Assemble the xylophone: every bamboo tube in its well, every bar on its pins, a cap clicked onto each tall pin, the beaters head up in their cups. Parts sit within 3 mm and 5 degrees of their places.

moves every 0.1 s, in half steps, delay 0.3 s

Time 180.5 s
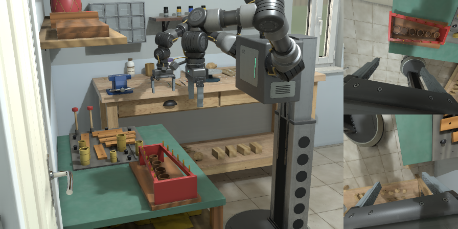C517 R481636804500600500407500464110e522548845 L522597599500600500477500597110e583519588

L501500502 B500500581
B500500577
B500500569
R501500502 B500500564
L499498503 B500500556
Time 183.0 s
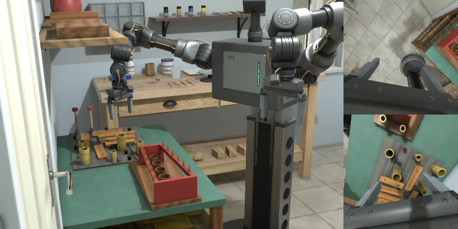C517 R437636694500600500440500420110e449549750 L581597543500600500428500570110e637519566

hold
R501500502500504500460
R499506503501510502460
R495510504501518502461
R497512508503526503500
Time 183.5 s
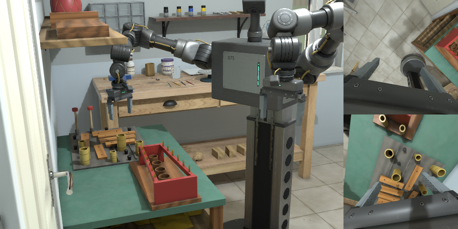C517 R437636694500600500440500420110e449549750 L580597542500600500428500570110e637519566

R496512510503534503500
R496512510504540505500
R494514511504542505500
R495516513506542504500
R495518513506542504500
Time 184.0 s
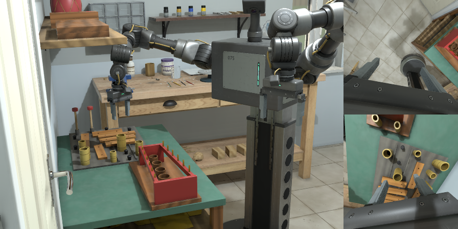C517 R436638695498600502428500431068e449550750 L580597542500600500428500570110e637519566

R496518512506542504500
R496518512506544504500
R496518512507544501500e496504486
R496520512507544501500e496504486
R496520512507542501500
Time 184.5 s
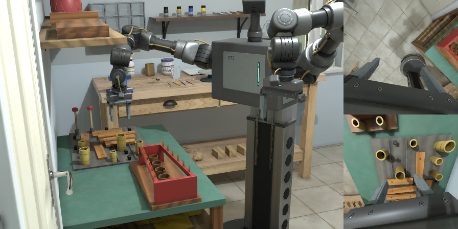C517 R435642698496600507409500459068e448552749 L580597542500600500428500570110e637519566

R496520512507542501500
R496520512506542500500
R498520512506542500500
R498520512506542500500
R498520512506542500500
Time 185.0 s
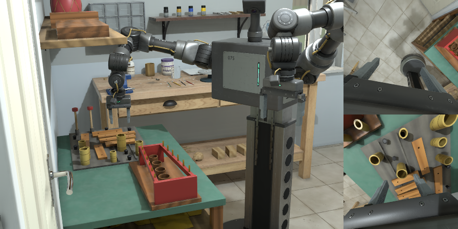C517 R434647701499599514400500493068e447554745 L580597542500600500428500570110e637519566

R496520512506542500500
R498518512506542500500
R498518512506542498500
R498518512506542498500
R498516510505542496500
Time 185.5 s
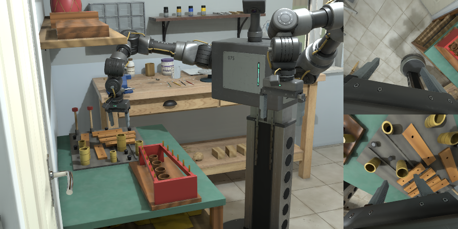C517 R434651703505598518404500528068e446558743 L580597542500600500428500570110e637519566

R498514510506538498500e498506496
R499514509505534496500
R500514506504524498500
R501512502502516499500
R498510501500508500500
